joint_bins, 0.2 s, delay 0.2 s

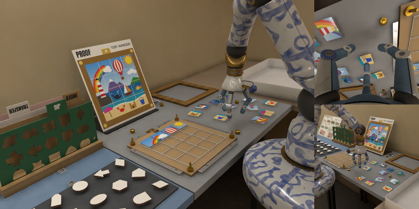R joints -46 27 -71 128 36 48 -99, 390 -88 877, 1 1 -100, 64 77 1, 62, tips 0 -39 147, 34 20 147, -34 20 147. Torso joints 466. Base. Camera -178 769 1321, 71 -59 -37, -66 -75 -6

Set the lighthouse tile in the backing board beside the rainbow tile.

154 124 132 132 126 122 106 112 128 128 128 128 128 128 128 128 128 128 128 128 128
